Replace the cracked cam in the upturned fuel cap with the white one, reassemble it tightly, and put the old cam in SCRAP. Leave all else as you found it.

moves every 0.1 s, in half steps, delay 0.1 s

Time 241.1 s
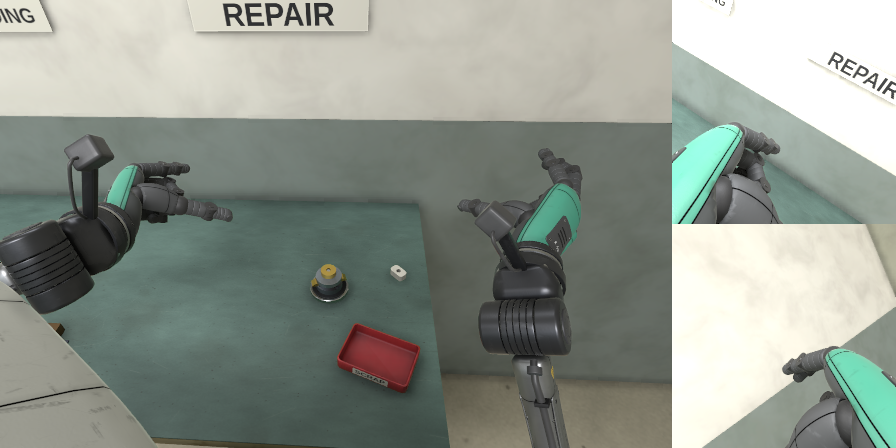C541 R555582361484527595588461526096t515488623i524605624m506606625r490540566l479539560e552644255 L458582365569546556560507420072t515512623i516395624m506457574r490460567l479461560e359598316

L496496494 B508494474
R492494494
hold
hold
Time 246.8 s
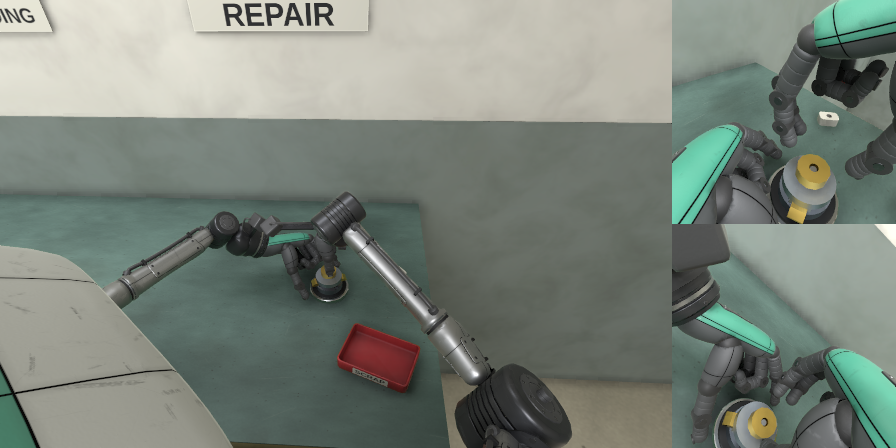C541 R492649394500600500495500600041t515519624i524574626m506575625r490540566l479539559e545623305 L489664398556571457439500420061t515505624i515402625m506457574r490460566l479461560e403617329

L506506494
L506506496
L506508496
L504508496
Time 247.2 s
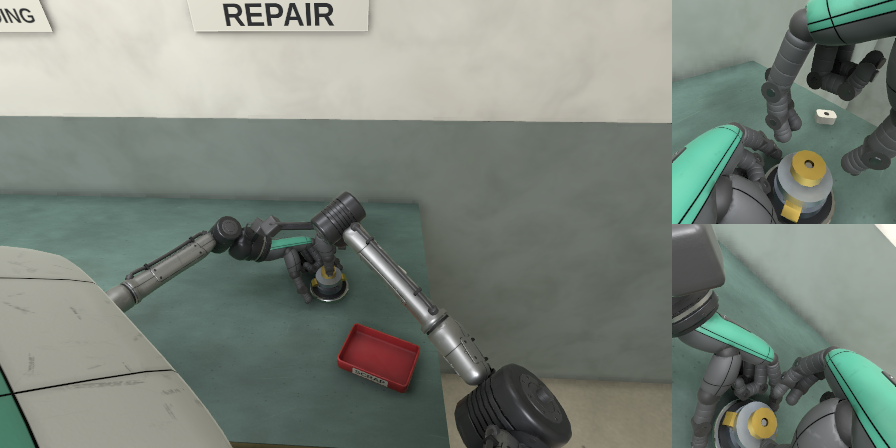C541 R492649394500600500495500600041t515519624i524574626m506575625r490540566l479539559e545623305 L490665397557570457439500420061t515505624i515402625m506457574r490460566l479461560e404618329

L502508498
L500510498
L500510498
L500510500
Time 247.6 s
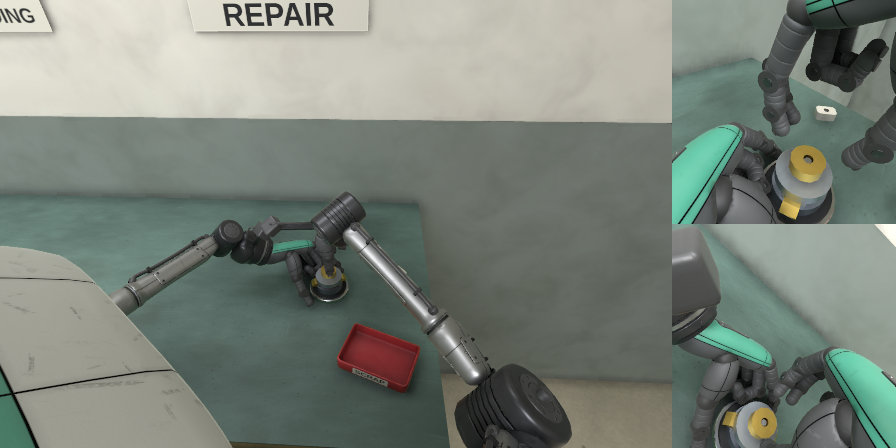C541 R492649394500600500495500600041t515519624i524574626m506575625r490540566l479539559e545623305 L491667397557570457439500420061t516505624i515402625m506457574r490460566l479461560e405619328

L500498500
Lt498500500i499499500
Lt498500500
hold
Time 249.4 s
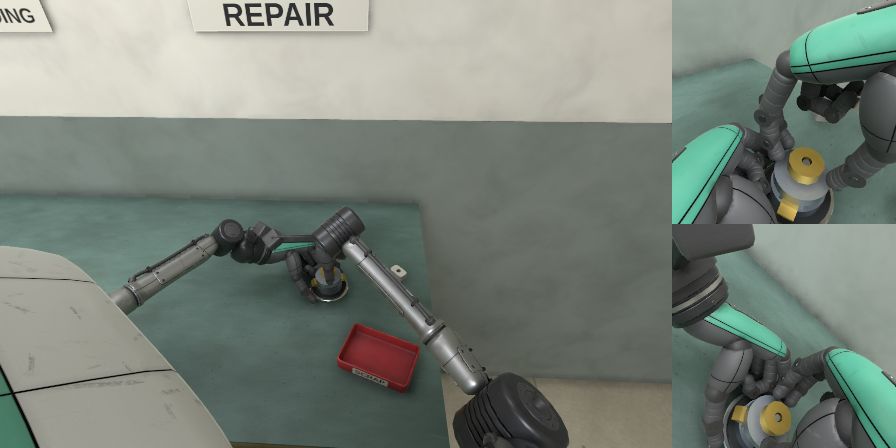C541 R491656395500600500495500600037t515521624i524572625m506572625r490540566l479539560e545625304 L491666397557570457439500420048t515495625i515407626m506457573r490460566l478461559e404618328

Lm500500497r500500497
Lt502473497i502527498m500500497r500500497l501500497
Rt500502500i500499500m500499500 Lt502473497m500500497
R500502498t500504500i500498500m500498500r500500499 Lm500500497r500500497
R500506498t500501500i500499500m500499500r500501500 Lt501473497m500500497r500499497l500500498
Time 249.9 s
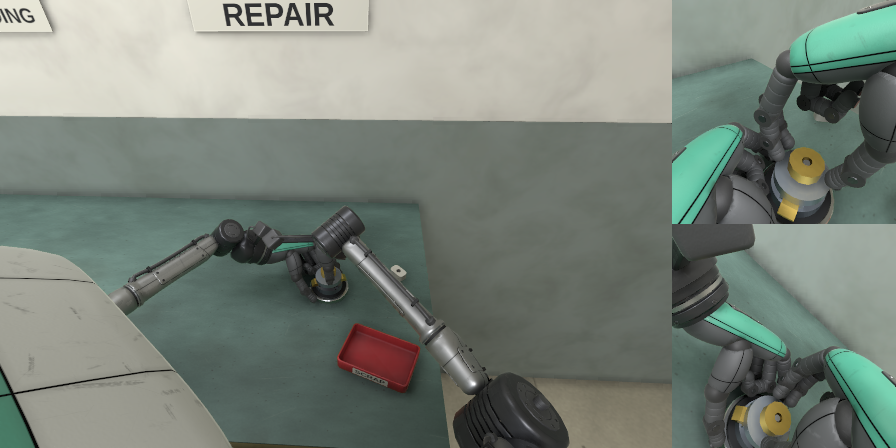C541 R491656395500600500495500600035t515522624i524572625m506572625r490540566l479539560e545625304 L491667397557570457439500420047t515494625i515409626m506457568r490460561l479461555e405619328

R500508500
R500508500 Lm500500497r500499497l500499498
R498506498
R500498498
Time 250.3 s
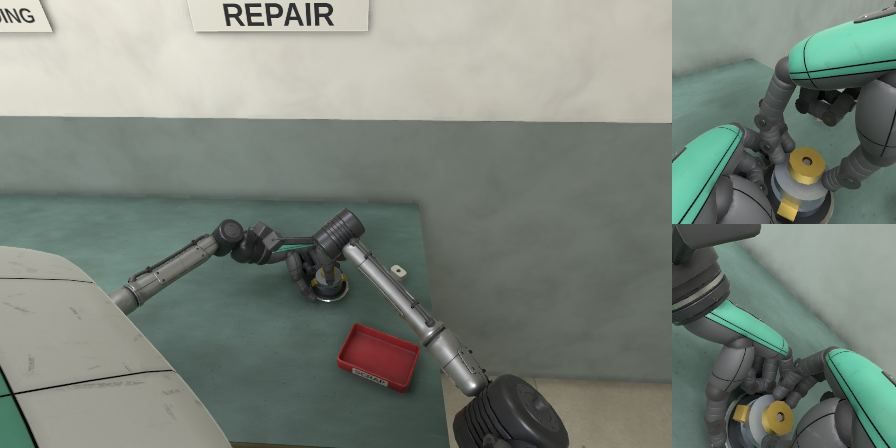C541 R491657395500600501495499600033t515523624i524571625m506570625r490541566l479539560e545626304 L491667396557570457439500420047t515494625i515409626m506456566r490459558l479461553e405618328

Lm500499498r500499499l500499499
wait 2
Lr499499499l500499499
hold
R498498500498498498500
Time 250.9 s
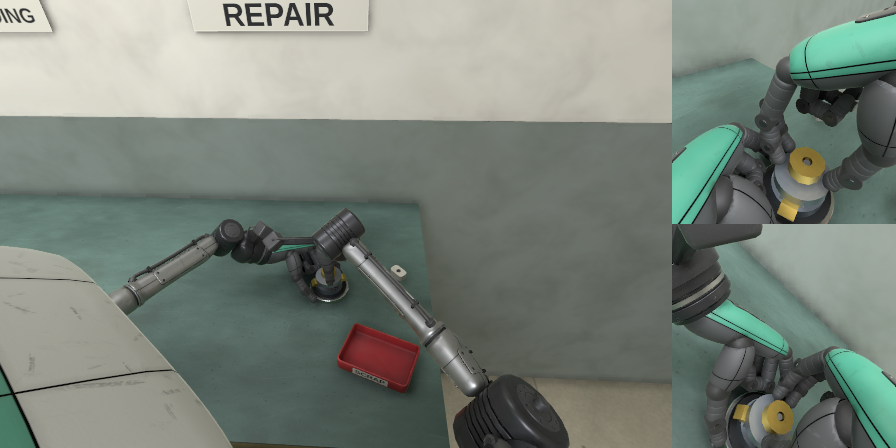C541 R491657394500600500495499600034t515523624i524571625m506571625r490541566l479539560e545626304 L491667397557570457439500420047t515494625i515409626m506455563r490458556l478459551e405618328

R498494500
Rt500505500i500495500m500495500
R498496500500498500500
R498498498500496500500i500495500m500495500
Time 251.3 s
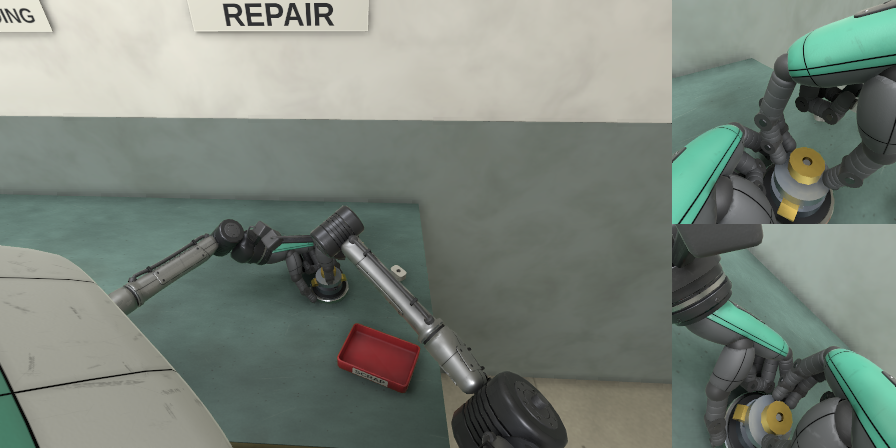C541 R491656394501600500494501600029t515524624i524569625m506569625r490541566l479539560e544625304 L491667397557570457439500420047t515494625i515409626m506455563r490458556l478458551e405618328

R500498500t500499500i500495500m500495500
R500498500500494500500t501505499i500497499m500497499
R500498500500490500500t502519495i499492498m500492497r500500497l500500498
R500498498500484500500t503532489i498487496m500488494
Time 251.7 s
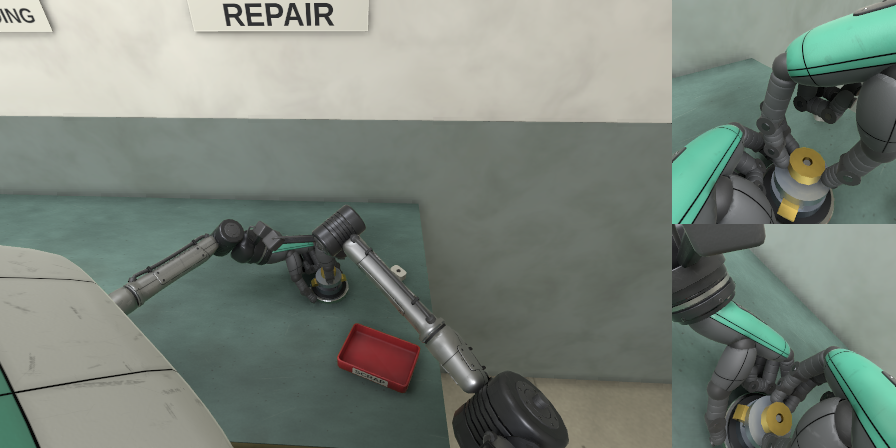C541 R491656395501600499490501600026t515525624i524565625m506565626r490541566l479539560e545625304 L491667397557570457439500420047t515494625i515409626m506455563r490458556l478458551e405618328

R500498498500476500500t503534486i498485494m500486493r500500497l501500497
R500498500500464500500t503533487i498483494m499484493r500500497
R500498500500454500500r500500497l501501498
R500498500500444502500r500500497l501500498
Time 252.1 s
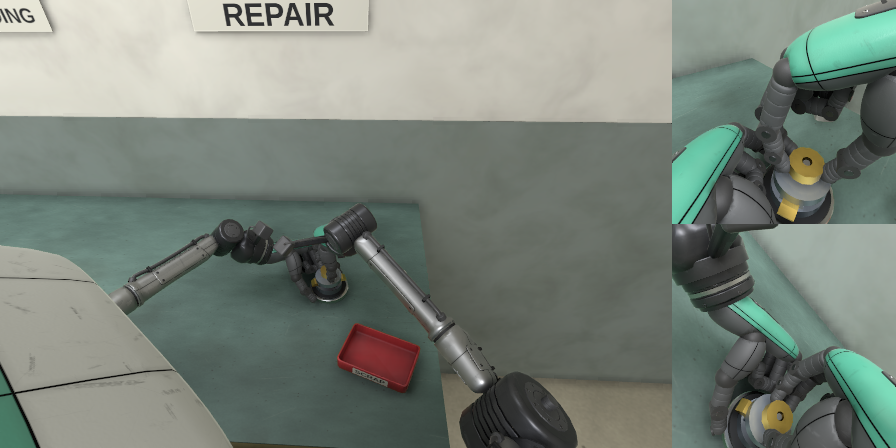C541 R491656394501600499465501594022t516528624i525565625m505565625r490540562l479540556e547624304 L491667397557570457440500420047t515494625i515409626m506455563r490458556l478458551e404618328

R500498500500436502500r500500497l500500498
R500498500500424500500
R500498500500410500500r500501497l500500498
R500498500500404500500
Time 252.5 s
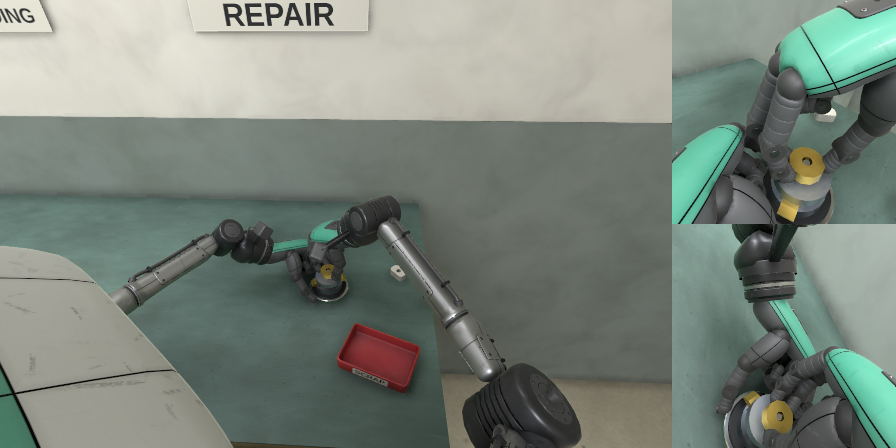C541 R491656394501600499428501569022t516528624i525565625m505564625r490540559l479540554e547621305 L491666397557571457440500420047t515494625i515409626m506455563r490458556l478458551e404618328

R498498500500406500500l500501498
R498498498500410500500
R498500498500416500500t502533486r499501499
R498500498500430500500t501522493i498489497m500490496r500501499
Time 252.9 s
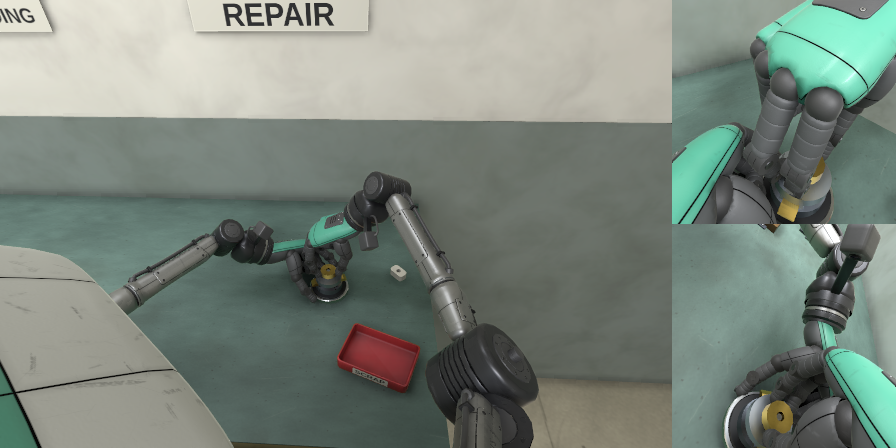C541 R491656395501600500400501503022t515528624i525565625m505564625r490541557l478541552e533612317 L491667397557570457439500420047t515494625i515409626m506455563r490458556l478458551e404618328

Rt500505499i499497499m500497499r501500500
R498498498500492500500t501499500i500501500m500501500r500499501
Rt501499500i500502500
R502500498t501500500i500503500m500502500
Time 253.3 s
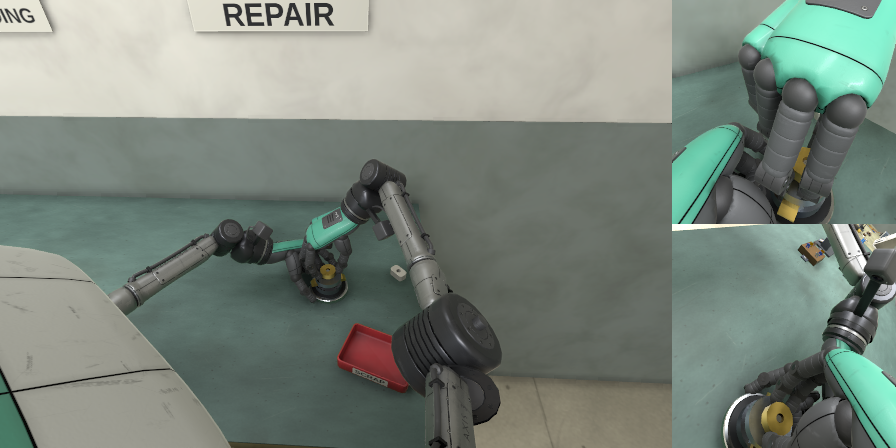C541 R491656395500600500401500488026t515525625i525566625m505566625r491541557l479541552e527608320 L491667397557570457439500420047t515495624i515409626m506455563r490458556l478458551e404618328

Rt501499500i500503500m500502500
Rt500497500i500504500m500505500r500500502l500500502
Rm501504500l500499503
R500500500500502500500i499502500r500501504
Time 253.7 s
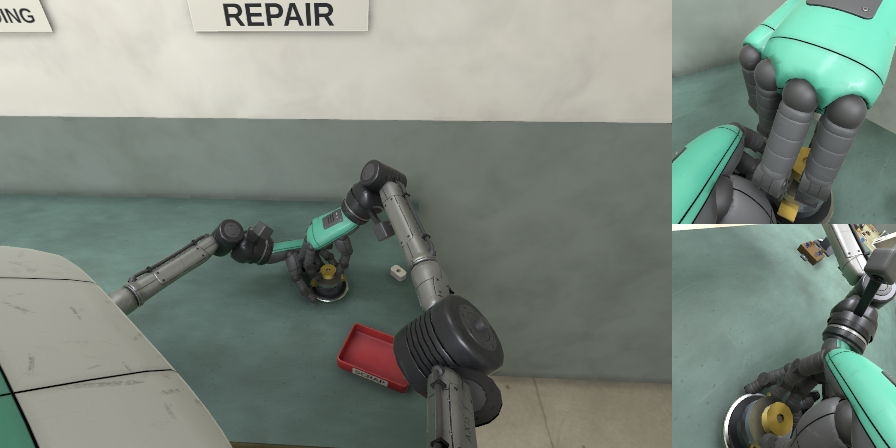C541 R491656394500600500401500488033t515523625i525570625m505570625r490541559l478540554e528608320 L491667397557570457439500420047t515494624i515409626m506455563r490458556l478458551e405618328

R500500500500506500500r500500504l501498503
R502498502500518500500t500501500r500500504l501498503
R502498502500546498500t500501500r500500502
R504500502500574498500r500500502l500500502
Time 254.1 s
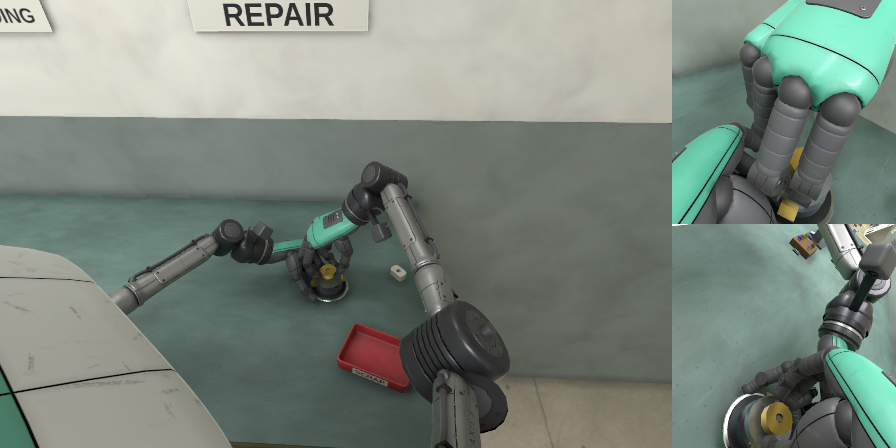C541 R491656395501600499400501498034t515522625i524571625m506571625r490541563l479538557e530609319 L491667397557570457439500420047t515494624i515409626m506455563r490458556l478458551e405618328

R502500498502592500500r500500502e582548444
R502498498502604502500
R498498498502608502500l500501501
R496498498502610502500t500502500m500499500r500499501
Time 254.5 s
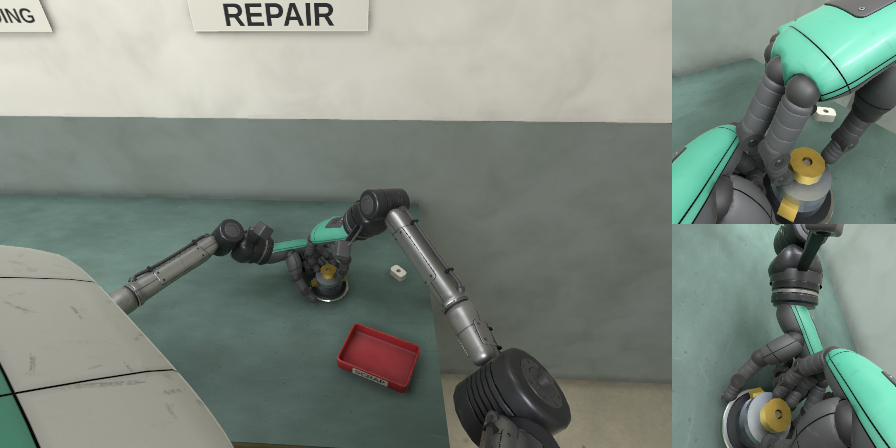C541 R492656395501600499421501561033t515523625i524571625m506571625r490541565l479538558e545619308 L491667397557571457439500420047t515494624i515409626m506455563r490458556l478458551e405618328

R496498498500610502500t500506500i500496500m500495500
R498498498500610500500 Lt502473498r500499500
R498498500502578500500t500505500i500496500m500495500
R496498502502530500500t500500499i500496500m500495500
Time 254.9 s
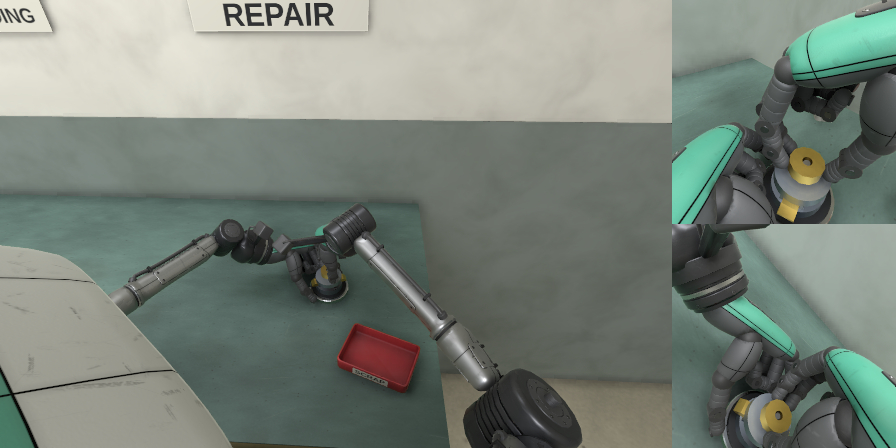C541 R491656394501600500485500599026t514526625i524568625m506567625r490540566l479539559e547623304 L491667397557570457439500420047t515495625i515409626m506455563r490457556l478458551e405618328

R498500500498470500500i500501500m500495500
R498500500498422500500i500501500m500495500
R500498500498396500500t502508499i500498500m500499499
R500498500500392500500t501513498i499495499m500498498r500500498l500500498 Lt503471497i501525499
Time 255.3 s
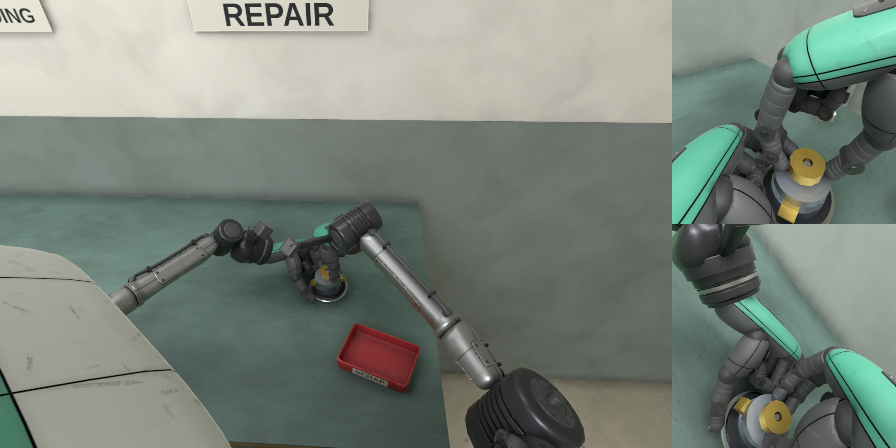C541 R491656395501600500457501591026t515525624i524568625m506563626r490540566l479539559e548622304 L491666397556571457439500420048t515495625i515410626m506455563r490457556l478458551e405618328

R498498500500390500500t501517496i499492498m500495497r500500497l501500497
R498498500500388500500
R498498498498396502500m500494498r500500497l501501497
R498498498500408502500r500500497
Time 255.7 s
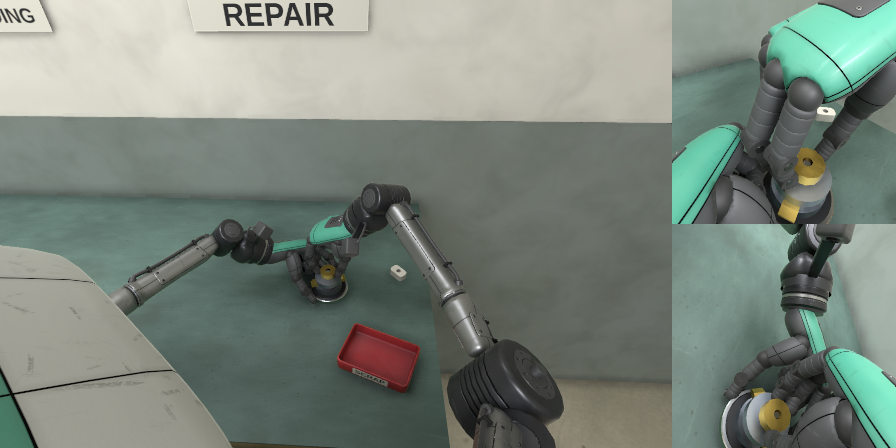C541 R491656395501600500406501534022t514528624i524567625m506564625r490540563l479539556e543617310 L491666396557570457439500420048t515495625i514410626m506455563r490457556l478458551e405618328

R498498498500418500500t501512497l500500498
R498498496500446500500t501506499i500497499m500497499r499500500l500499500
R498498496500482500500t501500500i500501500m500501500r500500502l500499501
R502500498500524498500t501500500i500502500l500500502 Lt501472497i502525499
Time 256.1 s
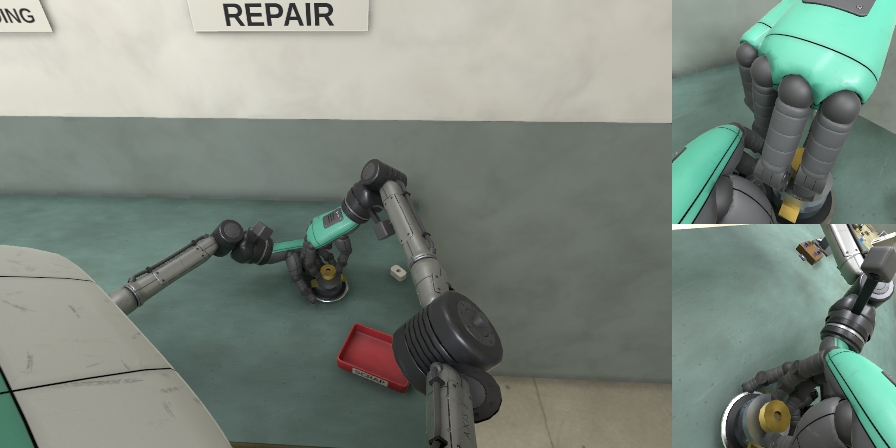C541 R491656395500600500401500487023t513527624i524567625m506563625r490540561l479539555e527607320 L491667396557570457439501421048t516495625i514410626m506455563r490457556l478458551e404618328

R504500500500562498500t501500500i500503500m500503500
R504500500500586498500t501499500i500503500m500503500
R504500498502600500500t501498500i500503500m500503500e588546441
R502500498502608500500t501497499i500501500
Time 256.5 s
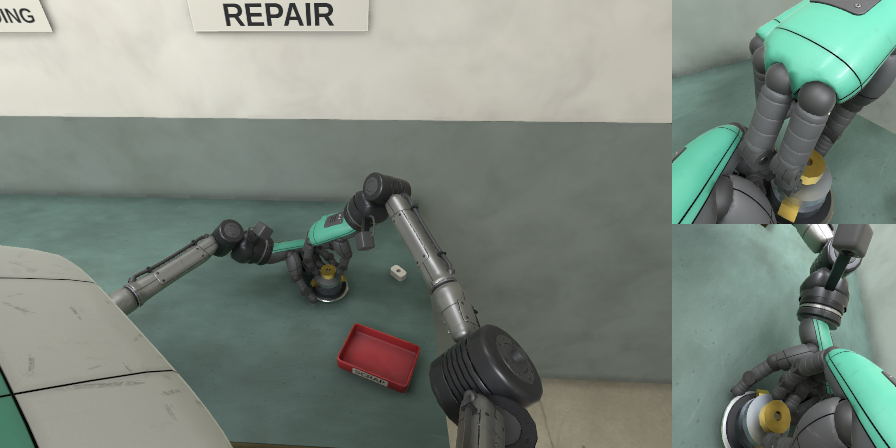C541 R491656395501600499405501531029t514525625i524570625m506567625r491540563l479540556e538614314 L491666396557570457439500420047t515495625i514409626m506455563r490457556l478458551e405618328

R500500498502610500500m500503500
R498498498502610500500t501504500i500498500m501498500r500500503l500500503
R498498498502610502500i500496500m501496500
R498500500502604502500i500496500
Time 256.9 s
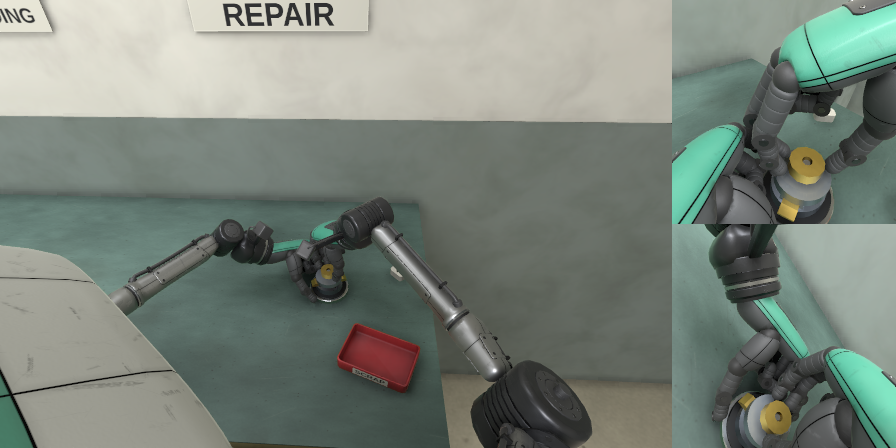C541 R491656394501600499455501589029t514524624i524570625m506568625r491540565l479539558e549620305 L491666397557570457439500420047t515494625i514409626m506455563r490457556l478458551e405618328

R498500500502564500500t501498500i500496500m500501500
R498500500500514498500t501498500i500495500m500501500
R500500500498456498500
R502500500498412500500t501505499i499499499m500498499
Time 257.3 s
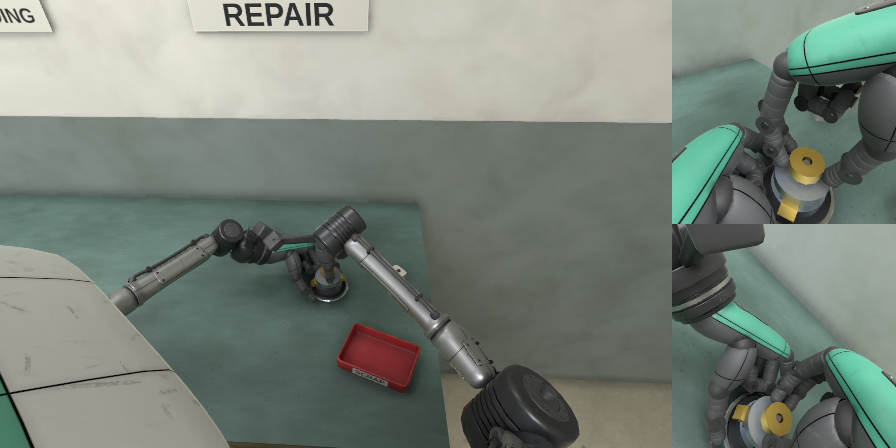C541 R491656394501600500486500599028t514523625i524566626m507567625r491540566l479540559e547622305 L491666397557570457439500420047t515494625i514409626m506455563r490457556l478458551e405618328

R504498500500394500500t501511498i499498499m499495499r499501498l500500498
R502498500500390502500t501516496i499495498m499493498r500500497
R502498502500388502500i499493498l501500497
R500496502500388502500i499492498m500493498r500500497
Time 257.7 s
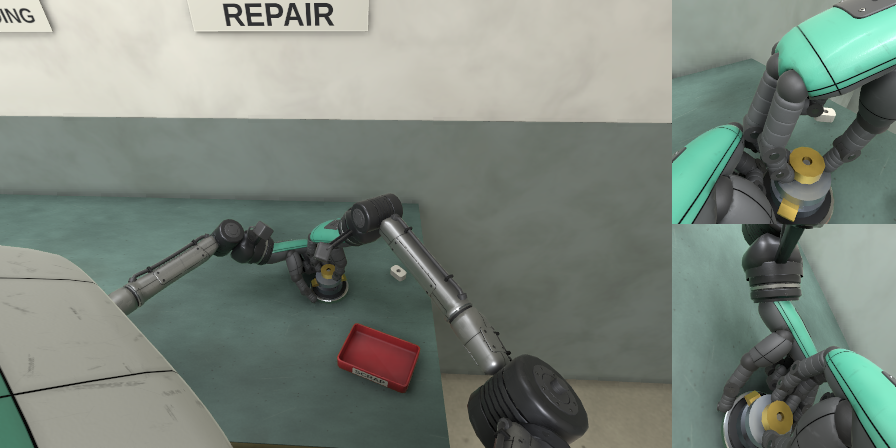C541 R491656394501600499423501563024t516527624i524566625m506566625r490540564l478540558e548619306 L491666397557571457440500420047t515494625i514409626m506455563r490457556l478458551e405618328

R498496500500398502500t499513497r500500497l501501498
R498498500500412500500r500500497l500500498
R498498500500424500500t499510498i499494499m500495498
R498498498498456500500t500503499i500498499m500498499r500500501l500499500
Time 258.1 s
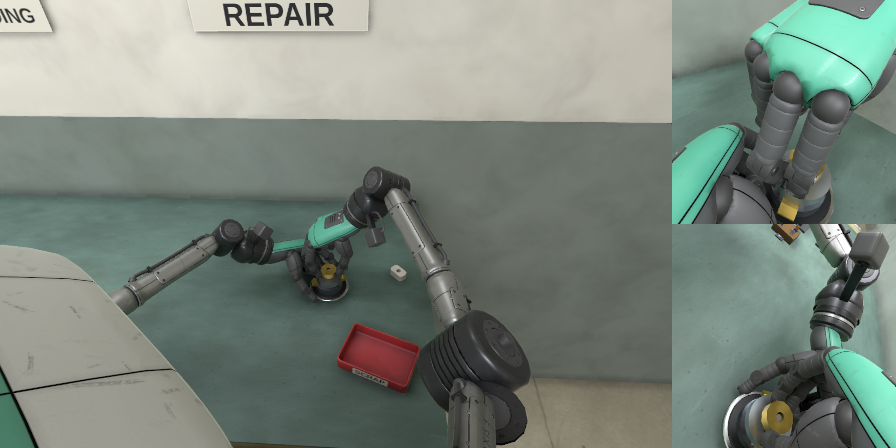C541 R491656395501600500400501500024t516527624i524566625m506565625r490540561l479540555e535611316 L491666397557570457440500420047t515494625i514409626m506455563r490457556l478458551e405618328

R498498498498494500500t500499500i500501500m500501500l500500501
R502498500500536500500i500502500m500502500
R504498500502568500500t500499500i500503500m500503500
R504498498502588500500t500498500i500503500m500503500e592550445
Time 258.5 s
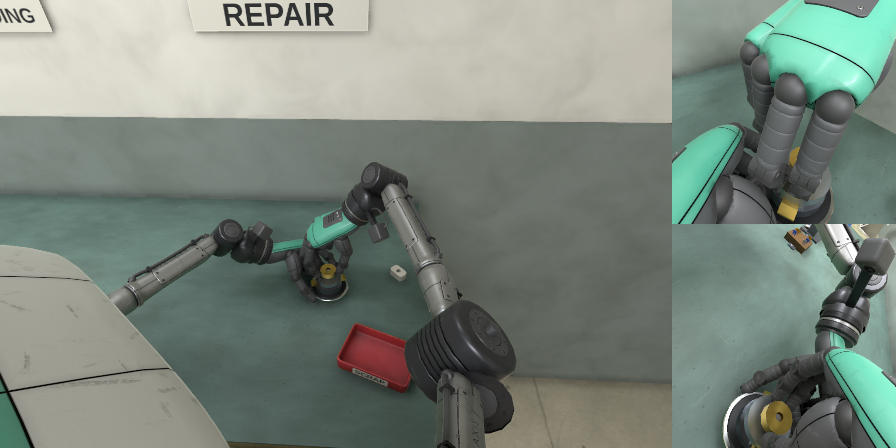C541 R491656395501600500400501504027t516525624i524567625m506567625r490540562l479540556e531609318 L491666397557570457439500420047t515494625i514409626m506455563r490457556l478458551e405618328

R500498498500602500500t500499500
R498498498500608502500 Lt500474497i502527498
R496498498502610502500
R496498498502608502500i500501500m500501500r500500502l500500502
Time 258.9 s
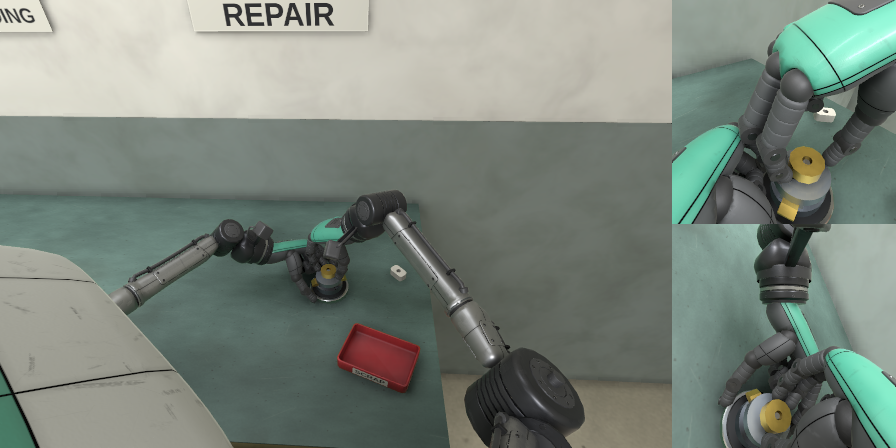C541 R492656395501600499428502570031t516524624i524570625m506569625r490540562l479540556e547617307 L491666397557570457439500420047t515494625i514409626m506455563r490457556l478458551e405618328

R496498498502610502500t500499500l501499502
R498498500502596500500m500501500r500500502l501499502
R498498502500556500500r500500502l500500502
R500500502500520500500
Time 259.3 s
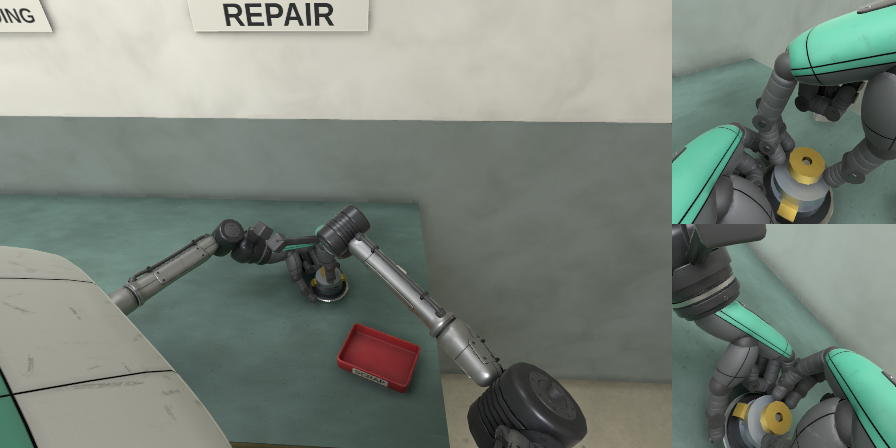C541 R491655395500600500493500600032t516523624i524571625m506570625r491540564l479539558e547621305 L491666396557570457439500420047t514494624i514409625m506455563r490457556l478458551e405618328

R500500500r500500502
hold
R500498498498498500500t499504500i500496500m500496500
R498500498498494500500t499505500m500495500
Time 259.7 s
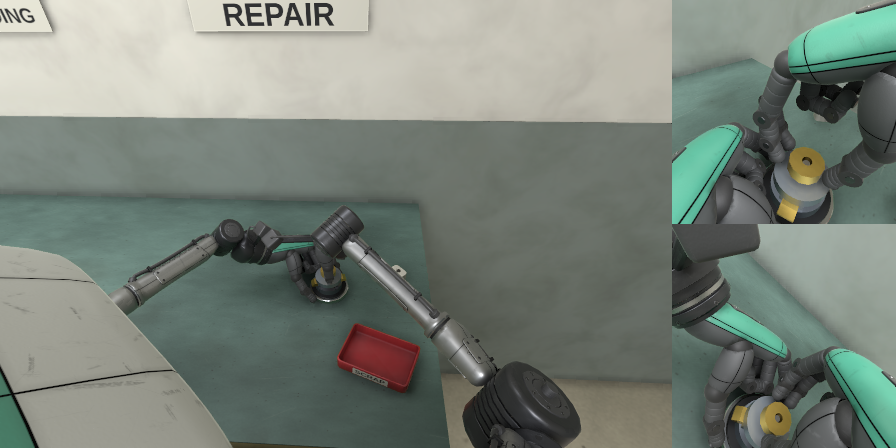C541 R491656395500600500494500600033t516523624i524571625m506570625r491540566l478539559e547621305 L491666397557570457439500420047t514495624i514409625m506455563r490457556l478458551e405618328

R500500498500476500500i500495500m500495500
R500500498500438500500t500499500i500495500m500495500
R502500500498404500500t500501500i499500500m500499500
R502500500500392500500t500506499i499498500m500497499r499501499
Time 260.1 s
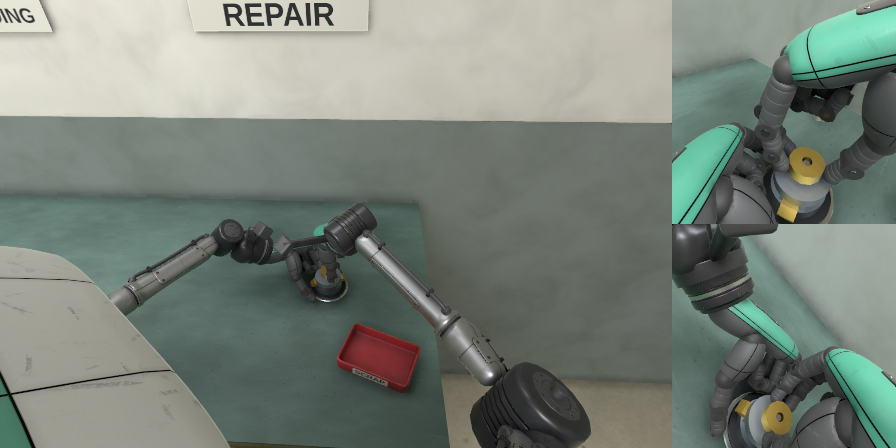C541 R491656394501600499465501594026t515525625i524566626m506566626r491540566l479539559e549620304 L491666396557570457439500420047t514495624i514409625m506455563r490457556l478458551e405618328

R500500500500390500500t500513497i499496499m500496498r500500497l500500498
R498500500500390500500t501515496i499492498m500494497l501500497
R498498500498392502500r500500497
R498498498498402502500i499490498m500493498r500500497l501501498
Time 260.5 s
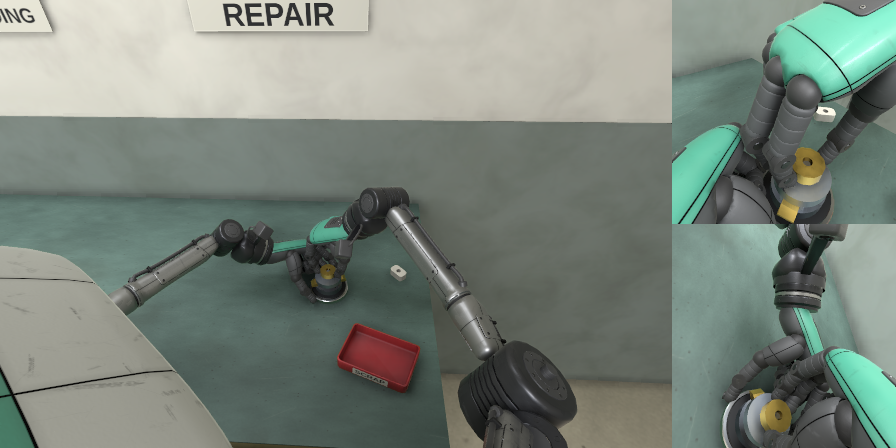C541 R491656395501600499406501533023t515528624i524568626m506565625r490540563l479539557e542614312 L491666396557570457439500420048t514495624i514410625m506455563r490457556l478458551e405618328

R498500498500412500500m500493498r500500497l501500498
R498498498500432500500t501508499i500495499m500496499r500500499l500500499
R500498496500468500500t500501500i500500499m500500499r500500501l500499501
R502500498500512498500t501500500i500502500m500502500r500500502
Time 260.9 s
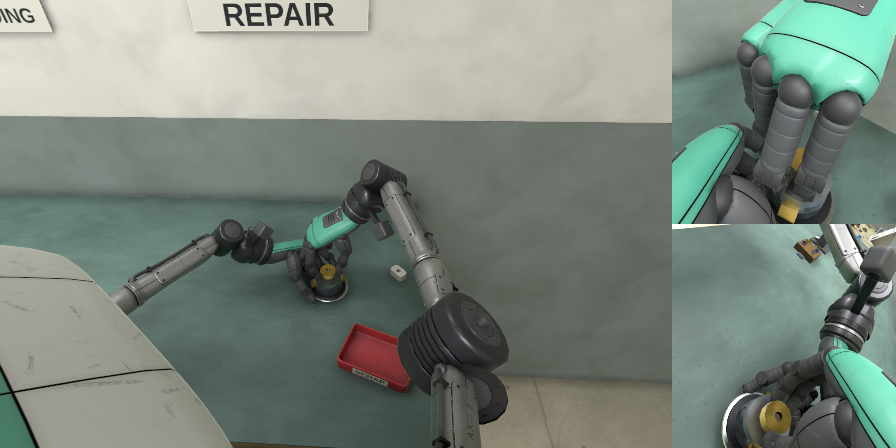C541 R491655395500600499401500487024t514526625i524566626m506564625r491540561l479540555e529607320 L491666396557570457439500420048t514495624i515410625m506455563r490457556l478458551e405618328

R504500500500552498500t501500499i500503500m500503500
R504500500502578500500t501499499i500503500m500503500e591548451 Lt501471497i502525499
R504500500502594500500t501498500i500504500m500503500
R502500500502604500500
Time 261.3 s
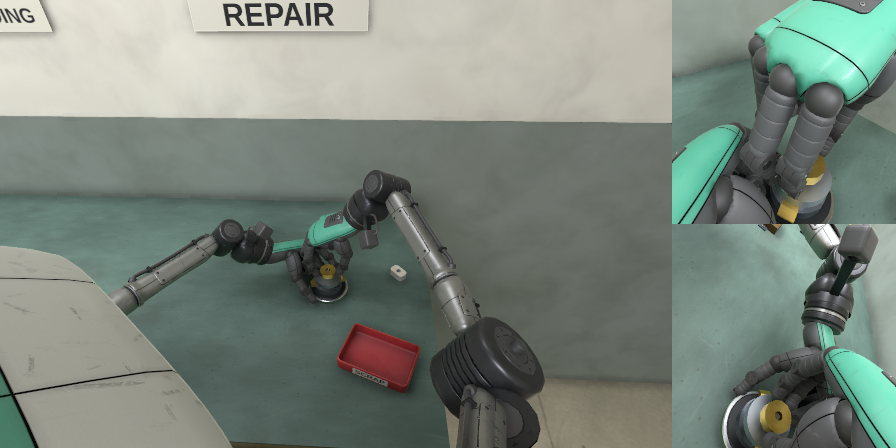C541 R491655394501600499403501525029t515525624i524570625m506568625r491540563l479539556e538612315 L491666397557570457439500420048t514495624i515410625m506455563r490457556l478458551e405618328

R500500498502608500500i500501500m500502500r500500501l500500501e553532452
R498500496502608500500t500501500i500499500m501500500r499500503l500500503e527534465
R498500498502610502500t500506500i500494500m500495500
R498500500502610500500t500505500m500496500
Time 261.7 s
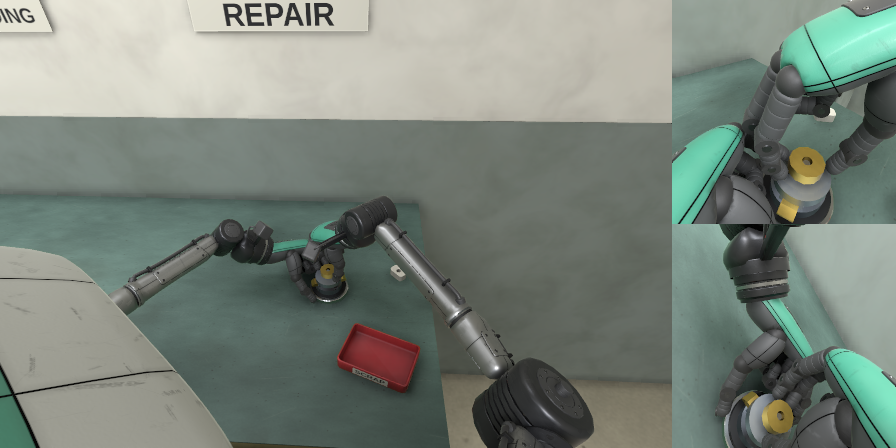C541 R491656394501600499448501586032t515524624i524571626m506570625r490540565l479539558e549619305 L491666396557570457439500420047t514494624i515409626m506455563r490457556l478458551e405618328

R500498500502582500500t500505500i500494500m500495500
Rt501501500i500499500m500499500
R500500500500478500500t502507498i499497499m500497499r500501499l500500499
R502500500498426498500t502513496i499495498m500495497r500500497l501500497
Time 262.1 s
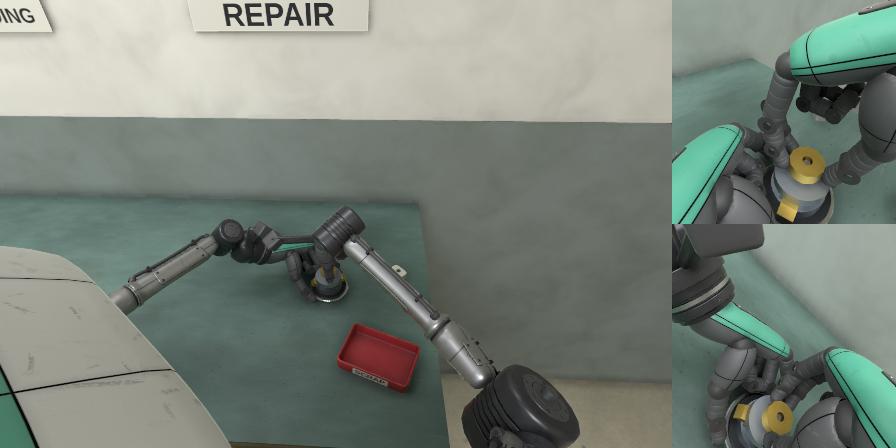C541 R491656394500600500490500600026t514526625i524567626m506567626r490540566l479539559e547622305 L491666397557570457439500420047t514494624i515409626m506455563r490457556l478458551e404619328

R502498500498398500500t502515496i499493498m500493497
R502498502500390500500r500500497
R500496502500390502500t500513497i499492498r500500497l501500498
R500496500500388502500l501500498 Lt502473498
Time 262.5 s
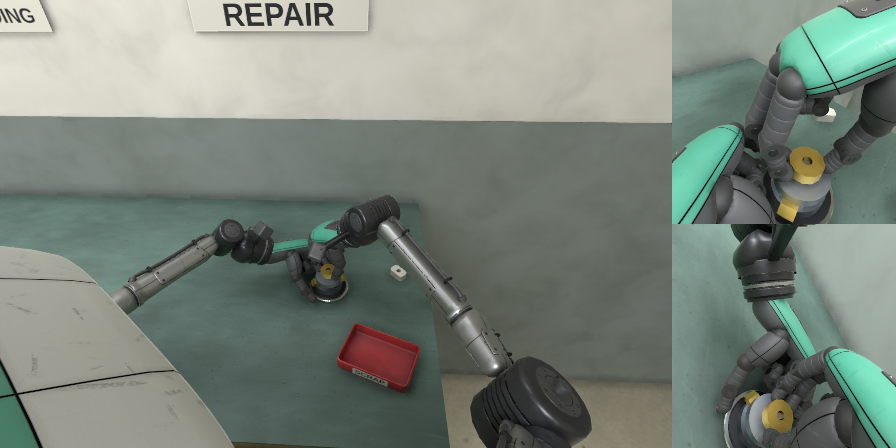C541 R491656394502600499428502569023t516528624i524567625m506566625r490540562l479539556e549619305 L491666397557571457440500420047t514494624i515409626m506455563r490457556l478458551e404619328

R498498500500394502500t499513496r500500497l500500498
R498498500500406502500r500501497l500500498
R498498500500416500500t499512496i499493498m500494498r500500498
R498498498500442500500t500506499i499497499m500497499r500500499
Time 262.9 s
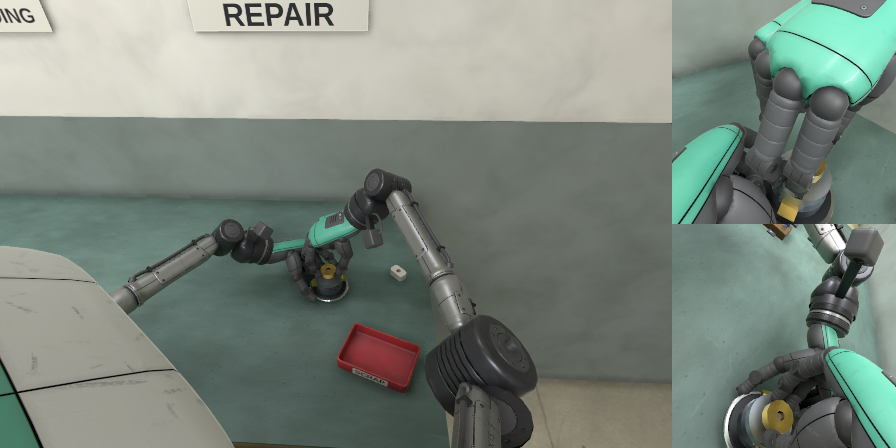C541 R491656395500600499400500497023t515528624i524566625m506566625r490540559l479539554e532609318 L491666397557571457440500420047t515494625i515409626m506455563r490457556l478458551e404619328

R498496498500480500500t501500500i500501500m500501500r500500502l500500501
R500498498500524498500t501500500i500502500r500500502
R502498500500562498500t501499500i500503500m500502500
R504500500502584500500t501499500i500503500m500503500e590548447
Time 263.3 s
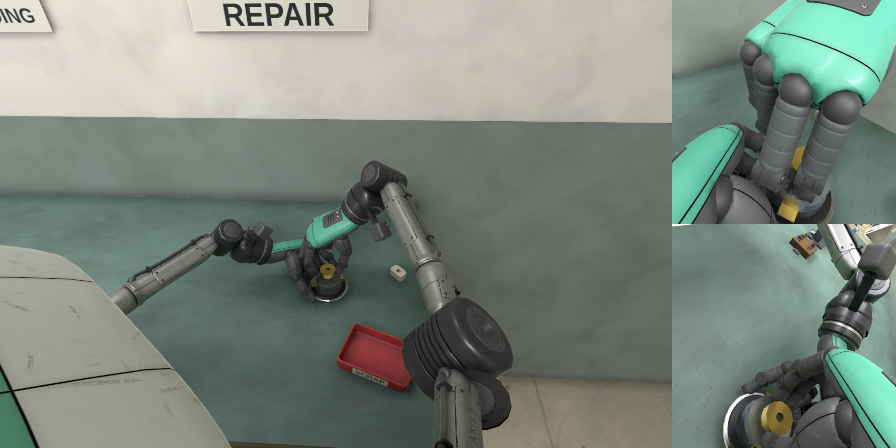C541 R491655395501600499400501500027t515525624i524567625m506567625r490540560l478539554e530608319 L491667397557570457439500420047t515495625i515409626m506455563r490457556l478458551e404619328

R502500500502596500500t501498500i500503500m500503500
R500500498502604500500
R498500496502606502500t499498500r500500502l501500502e545532457
R498498498502608502500t499503500i499498500m500498500r500501505l501500505e517536468
